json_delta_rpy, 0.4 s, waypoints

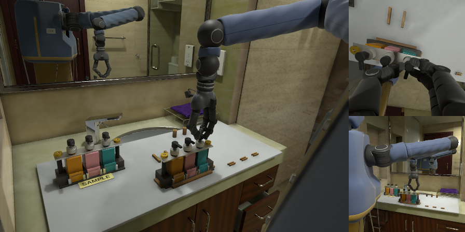R 564 -413 976, 1 -2 -100, -7 -100 2, 10, tips 0 -16 175, 15 16 177, -15 17 177. Base. Camera 133 241 1348, 61 -70 -37, -74 -67 6

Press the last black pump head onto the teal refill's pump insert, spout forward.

{"arm": {"position": {"x": -0.1, "y": -0.5, "z": -10.9}, "rotation": {"roll": 0.1, "pitch": 0.2, "yaw": 0.0}, "grip": 0.00, "thumb": {"thumb_x": 0.0, "thumb_y": 25.2, "thumb_z": -13.3}, "index": {"index_x": 0.0, "index_y": -21.0, "index_z": -9.1}, "middle": {"middle_x": 0.0, "middle_y": -22.9, "middle_z": -9.9}}}
